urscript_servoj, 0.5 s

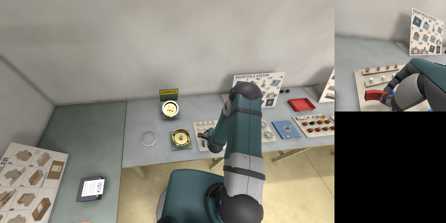R joints 0 67 128 -61 34, 485 33 870, 22 34 -91, 89 -44 5, 0, tips 16 36 124, 17 54 125, 6 45 63. Torso joints 817. Base. Head 14 55. Camera 10 190 1758, 56 14 -82, 24 -97 0
servoj([-0.0035, 1.1643, 2.2358, -1.0568, 0.5950])
rq_move(255)
set_thumb([0.016, 0.036, 0.124])
set_index([0.017, 0.054, 0.125])
set_middle([0.006, 0.045, 0.063])
set_torso([0.817])
set_base([0.000, 0.000, 0.0000])
set_head([0.2438, 0.9593])

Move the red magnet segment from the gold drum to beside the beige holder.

servoj([-0.0032, 1.1970, 2.2116, -1.0663, 0.5941])
set_thumb([0.018, 0.045, 0.121])
set_index([0.018, 0.047, 0.123])
set_base([0.000, 0.000, 0.0003])
